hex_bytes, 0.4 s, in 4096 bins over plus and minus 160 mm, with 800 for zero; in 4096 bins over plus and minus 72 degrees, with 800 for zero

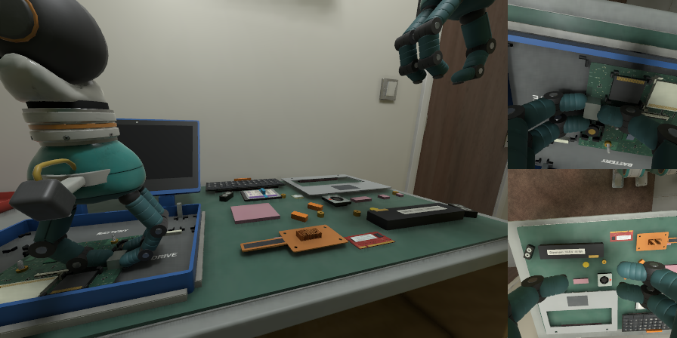R 266 -78 256, 0 100 0, -97 0 -24, 45, tips 0 -32 130, 12 31 131, -12 31 131. L -165 149 185, 1 99 12, -93 5 -35, 7, tips 0 13 130, 12 -13 132, -12 -10 131. Base. Camera 164, 0 18 98, 100 0 0

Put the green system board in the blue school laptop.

800800800800800800A3B800800800800800800800800800800800800800800800D8480086C80980078D80B80078D802800800800
